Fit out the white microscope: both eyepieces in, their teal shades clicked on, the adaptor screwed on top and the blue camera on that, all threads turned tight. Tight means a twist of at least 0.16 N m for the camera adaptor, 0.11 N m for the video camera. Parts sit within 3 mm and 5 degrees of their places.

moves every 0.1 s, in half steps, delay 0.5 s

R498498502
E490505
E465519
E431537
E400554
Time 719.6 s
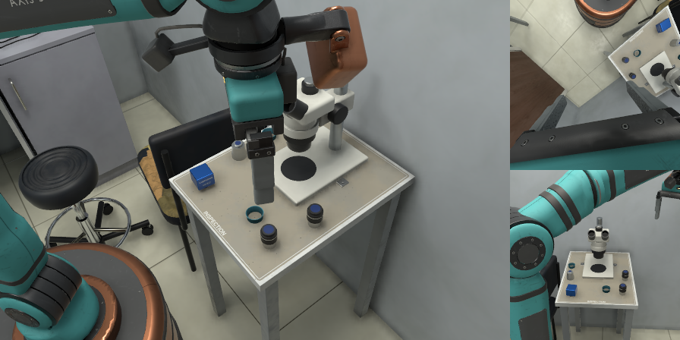C545 R494587340500600500483500599110

E384563
E388560
E413547
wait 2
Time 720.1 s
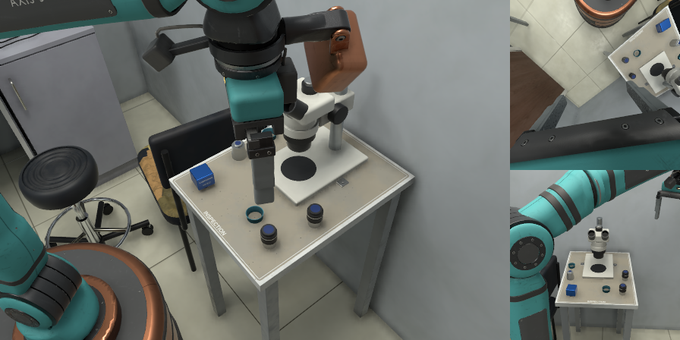C545 R494587340500600500483500599110

hold
hold
hold
hold
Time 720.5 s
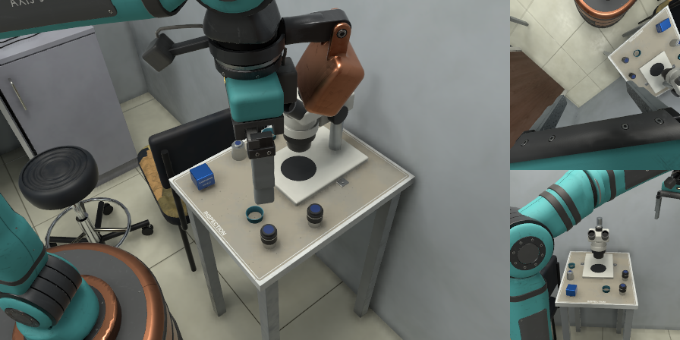C545 R494587340500600500483500599110

hold
R497506506500500498460
R496520511500500498460
R494548525499500496460
R489578541497498491478
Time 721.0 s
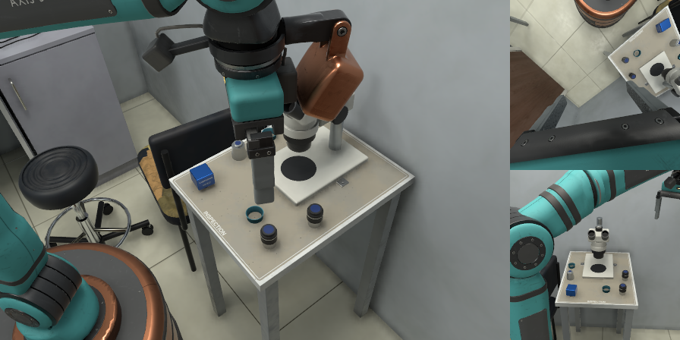C545 R494587340500600500483500599110

R487604553498498487500
R483618562497498481500
R482624566498500477500
R482626568499500473500
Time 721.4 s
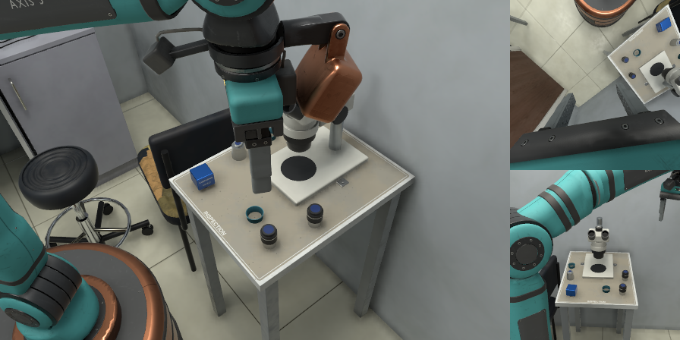C545 R494589341501600500483500599057

R481626570499500471500
R482626570502500468500
R482624570502502464500
R482624570505502460500
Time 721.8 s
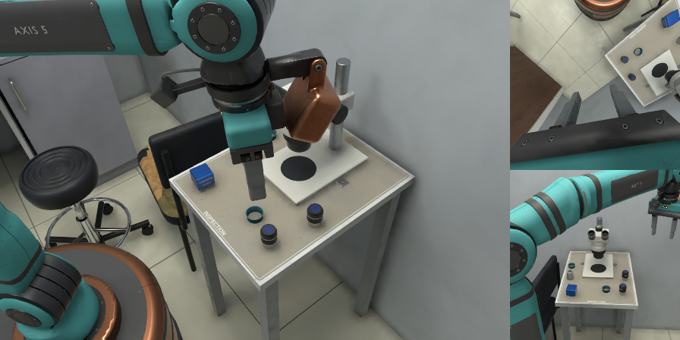C545 R492607350509600498482503598053

R482622570505502458500
R485622570507502457500
R485622573509502453500
R486622571513502453500
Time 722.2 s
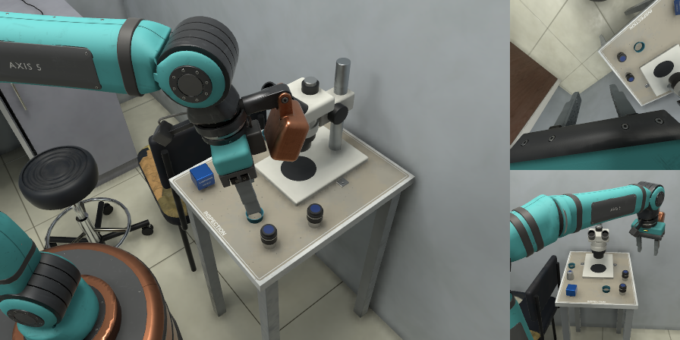C545 R490627361525597498483506598053

R488620569515502454500
R494614562516504456500
R504600551513504463500
R510580535511502473500
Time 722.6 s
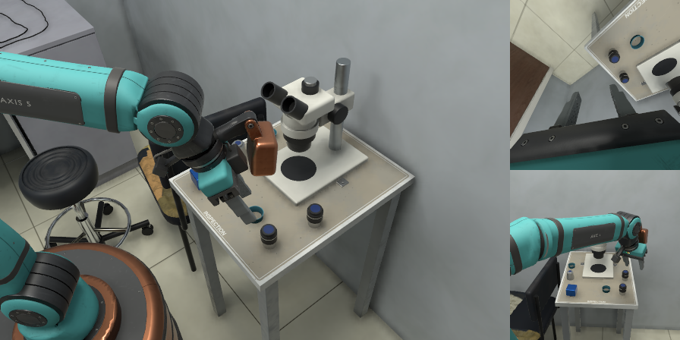C545 R488645371543590500486507599053

R512554521
R511534509505500492500
hold
hold
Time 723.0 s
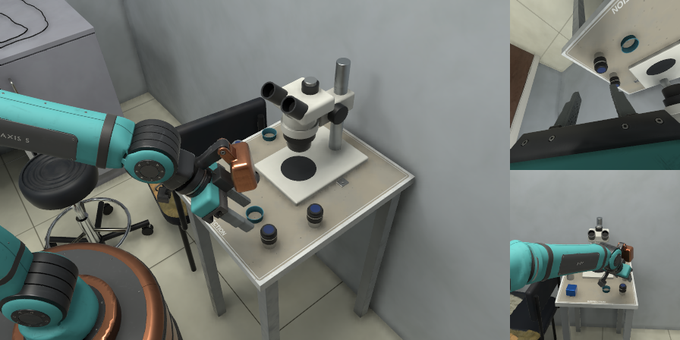C545 R486666382566575505489502599053

hold
hold
hold
hold
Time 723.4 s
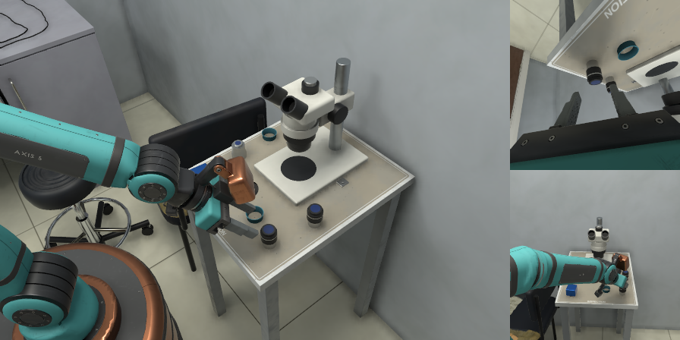C545 R489673385570571507490500599053

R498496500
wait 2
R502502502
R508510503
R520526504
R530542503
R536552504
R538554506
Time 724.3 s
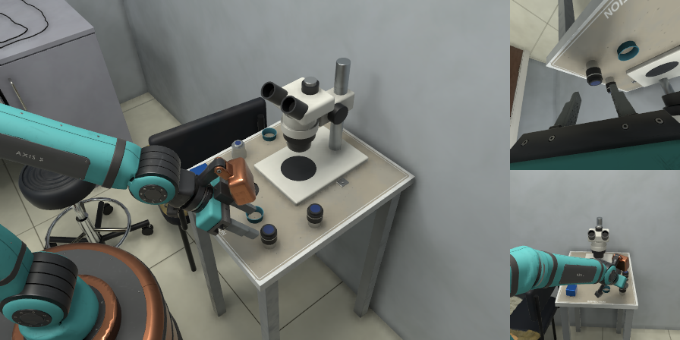C545 R489673385571570508490500599053

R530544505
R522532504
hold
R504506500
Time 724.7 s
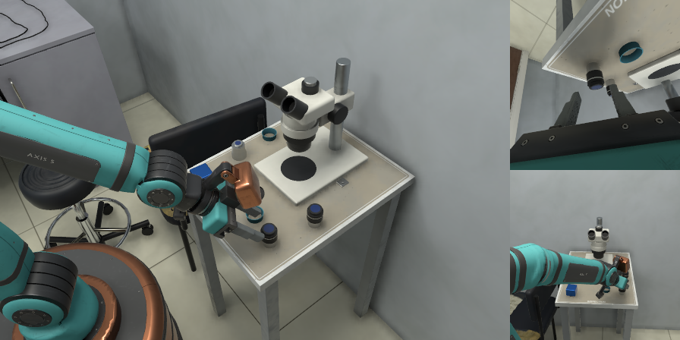C545 R493679385571570508490500599053

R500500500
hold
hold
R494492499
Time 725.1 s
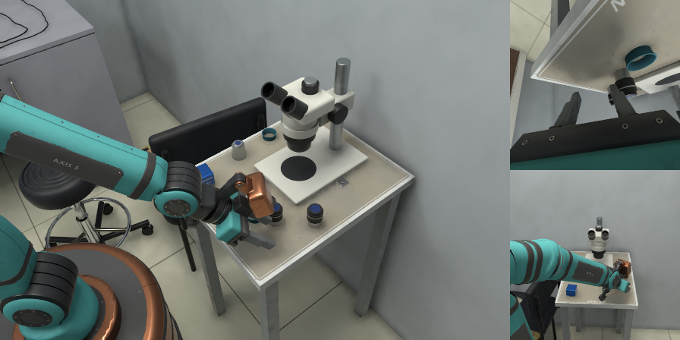C545 R497685386570571508490500599053

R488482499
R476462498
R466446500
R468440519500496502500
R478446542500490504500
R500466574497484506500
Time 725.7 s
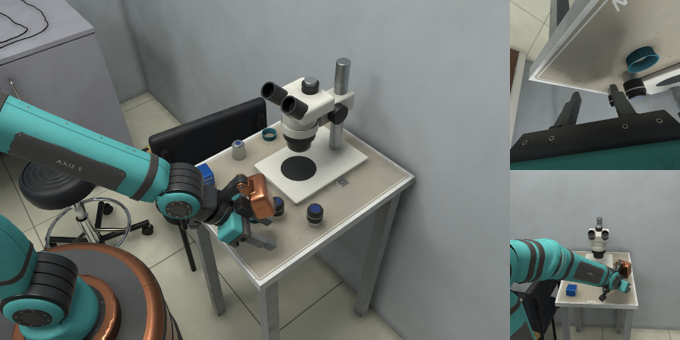C545 R497685386571570508490500599053

R515484594497480508500
R520494590499482506500
R515498569499486504500
R506496540
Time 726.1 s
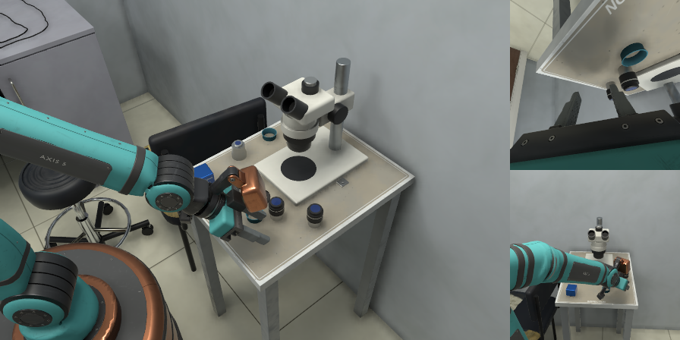C545 R492678387570571508489500599053

hold
R499498506502498500500
R498498501
hold
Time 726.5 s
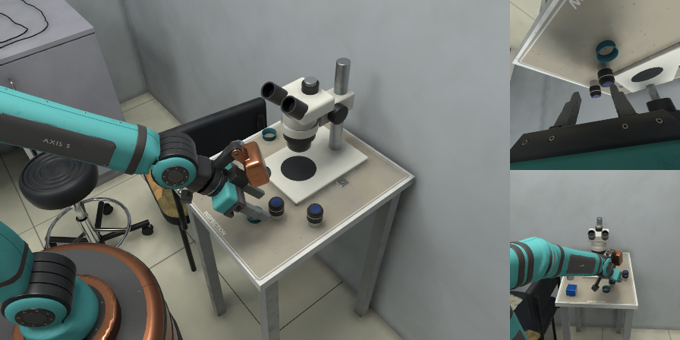C545 R494675400567573514480501598053

hold
hold
R502504500
R506510501
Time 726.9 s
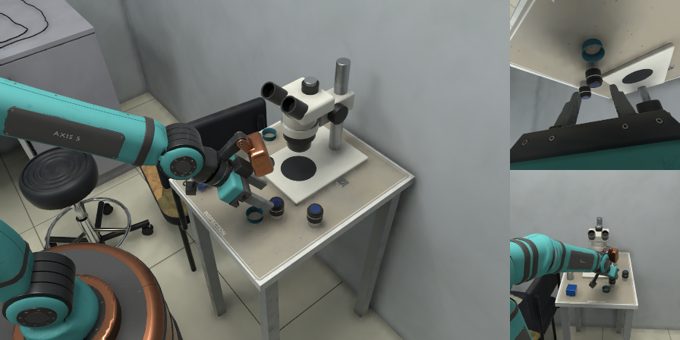C545 R495675404566574515477501597053

R514524503
R521536505
R527548506
R529550507
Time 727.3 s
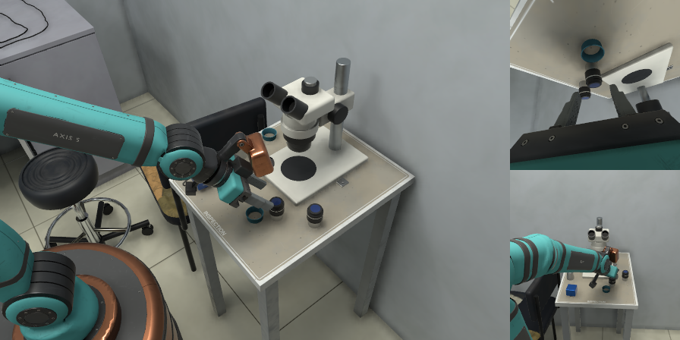C545 R495675404566574516477500597053

R524540504
R516528502
R508514502
hold
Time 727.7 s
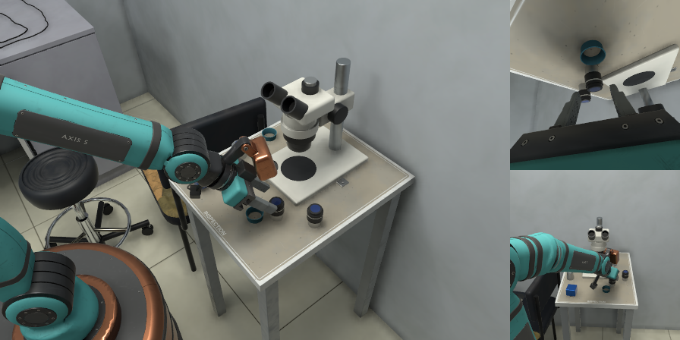C545 R498680405566574516477500597053

hold
hold
R498496500500498500469
hold
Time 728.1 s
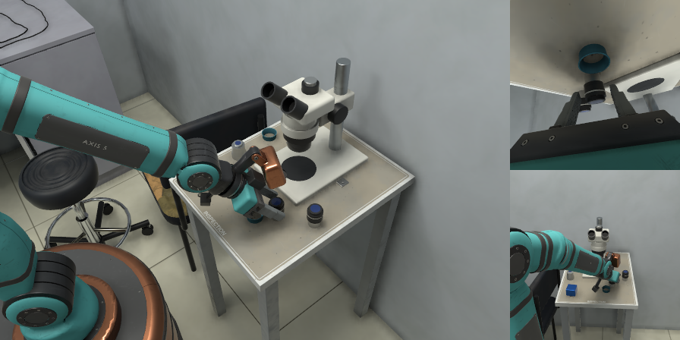C545 R501686405566574516477500597053

hold
hold
hold
R500490500
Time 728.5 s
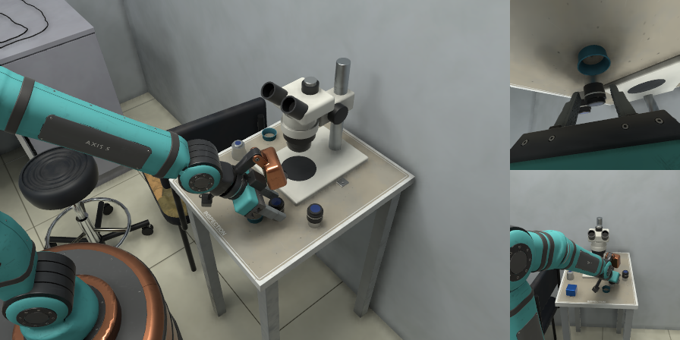C545 R502686405566574516477500597041

R498478500500502498500
R496452501500500492500
R491424504502500484500
R481398510505496472500
R471382516508496461500
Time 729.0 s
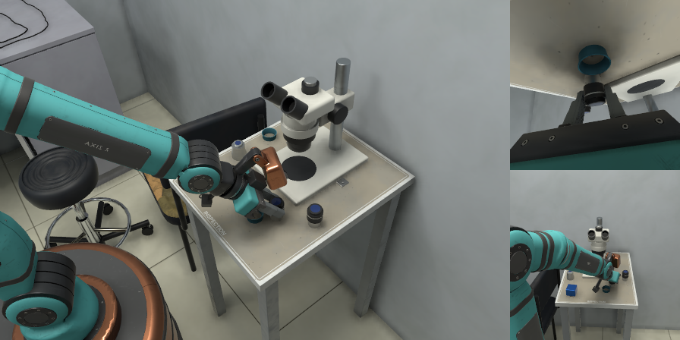C545 R502686405566574516476500597034

R462374521509492455500
R456372528510490451500
R455374536513486452500
R455378541515482454500
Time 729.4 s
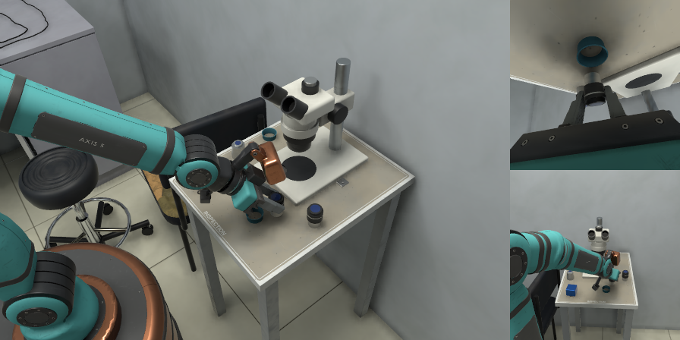C545 R501679406569571517476501597034

R461378547517478457500
R464378554519474460500
R471378560519470462500
R479378565521468463500
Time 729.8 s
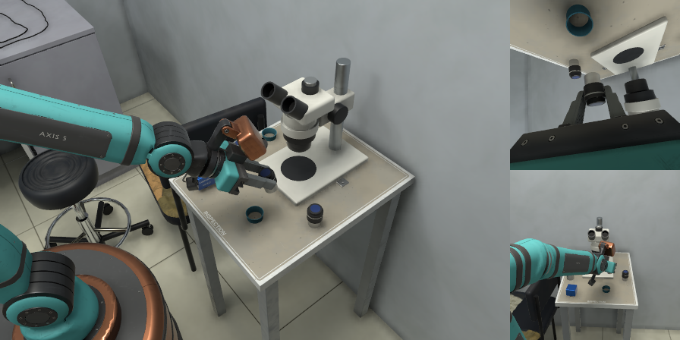C545 R496659409583552523472502596034

R491384570519464467500
R505396573518464473500
R515424565513468480500
R523452554510476487500
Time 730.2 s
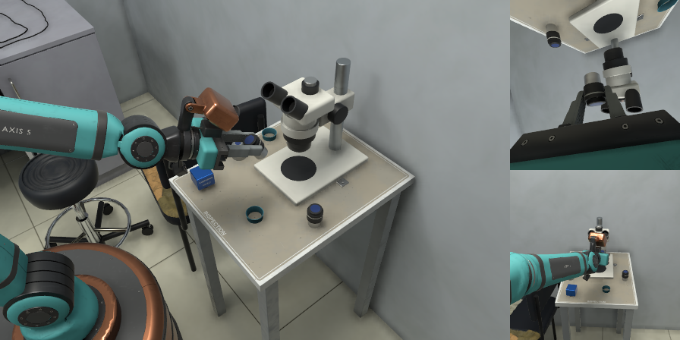C545 R490640416589529536462501593034

R522480536
R515494521
R507500508
R502500501501498498500
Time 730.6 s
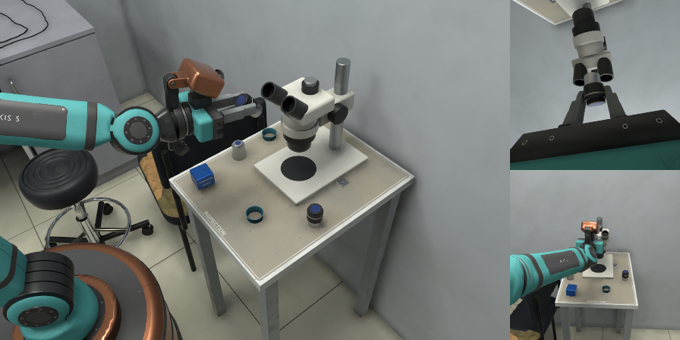C545 R489623427584509554446500584034

R500500500
hold
R497498500500500500500
hold
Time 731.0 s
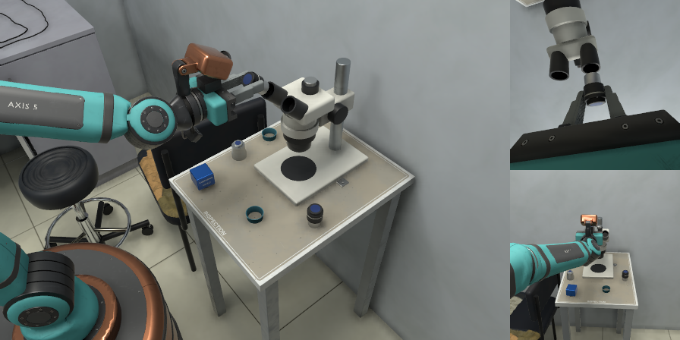C545 R492619433579504561439500579034

hold
hold
R500500500
R502504501
